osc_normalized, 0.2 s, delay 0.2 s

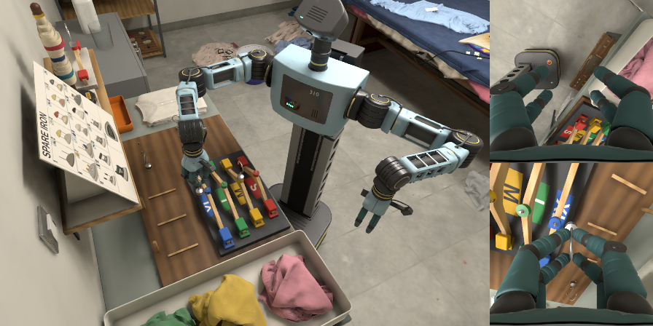R 549 -152 222, 0 0 -100, 99 -12 0, 0, tips 19 -8 132, 19 8 132, -19 8 131, -19 -9 131. L 359 380 229, 0 0 -100, 100 0 0, 54, tips 18 35 131, 19 -35 131, -19 -34 131, -19 35 131. Base. Camera 1030 374 1091, -55 -38 -75, -58 81 2

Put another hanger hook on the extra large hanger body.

[-0.050, 0.009, -0.027, 0.001, 0.000, 0.242, 1.00, 0.000, 0.000, 0.000, 0.000, 0.000, 0.000, 0.000, 0.000, 0.000, 0.000, 0.000, 0.000, 0.000, 0.000, 0.000, 0.000, 0.000, 0.000, 0.02, 0.000, 0.000, 0.000, 0.000, 0.000, 0.000, 0.000, 0.000, 0.000, 0.000, 0.000, 0.000, 0.000, 0.000, 0.000]
